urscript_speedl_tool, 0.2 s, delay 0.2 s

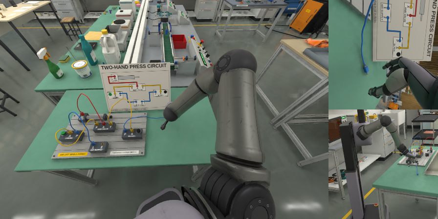R 63 583 442, 49 83 26, -46 0 89, 42, tips 12 2 105, 13 77 105, 5 37 62, -8 34 55. Base. Camera 668, 0 79 62, 100 0 0

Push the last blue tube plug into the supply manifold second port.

speedl(in_tool([0.039, 0.079, 0.122, 0.09, -0.03, 0.10]), a=5)
rq_move(139)
set_thumb([0.000, 0.014, 0.000])
set_index([0.001, -0.029, 0.001])
set_middle([0.000, 0.000, 0.000])
set_ring([0.000, 0.000, 0.000])
set_base([0.000, 0.000, 0.00])
